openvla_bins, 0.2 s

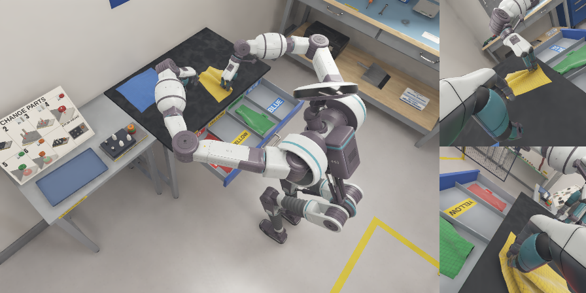R 50 -363 1777, -7 53 84, -66 61 -45, 0, tips 19 50 154, 29 65 156, 5 56 152. L -172 -348 1669, 1 47 88, -66 67 -35, 57, tips 22 -19 153, 30 -97 155, 6 -97 155. Base. Camera 2158, 7 -54 -84

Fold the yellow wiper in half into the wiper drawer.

128 128 128 128 128 128 0 128 128 128 128 128 128 128 128 128 129 111 144 135 134 125 123 128 128 128 128 128 128 128 128 128 128 128 128
